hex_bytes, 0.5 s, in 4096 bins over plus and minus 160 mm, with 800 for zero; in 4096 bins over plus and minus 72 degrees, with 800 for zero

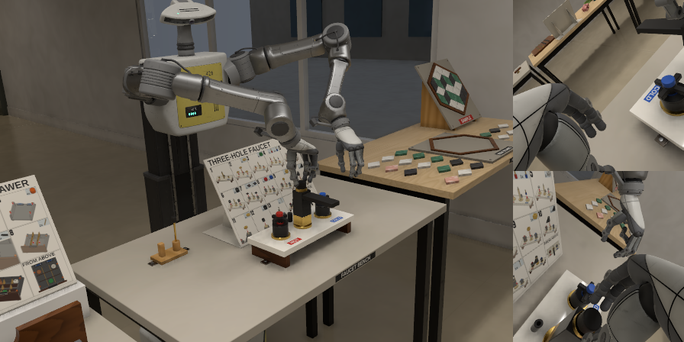R 109 505 1492, 0 100 0, 71 0 71, 37, tips 14 24 134, 26 77 135, 6 77 135, -11 43 71. L 281 546 1677, -1 100 0, -46 0 89, 46, tips 14 -20 134, 26 -82 136, 7 -82 135, -11 -44 71. Base. Camera 717, -2 30 95, 100 6 0

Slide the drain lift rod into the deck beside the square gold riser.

AA94B074D8038007F3A378008008008008008008008008008008008008017FF8018008008008D1800800800800800800800800800800800800800800800
